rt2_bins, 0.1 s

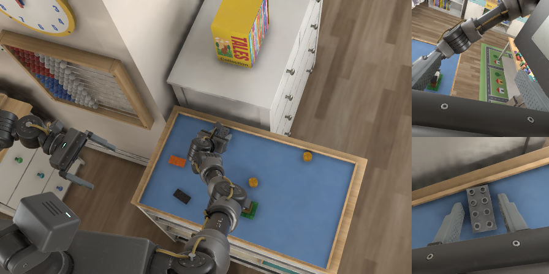R 687 -164 30, 66 -20 -73, -30 -95 0, 52. L 347 57 527, -27 -92 -28, -96 25 11, 110. Camera -5 -452 1615, 38 20 -90, 16 -98 -15

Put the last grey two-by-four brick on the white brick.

0 128 128 128 128 128 128 228 128 128 128 128 128 128 0
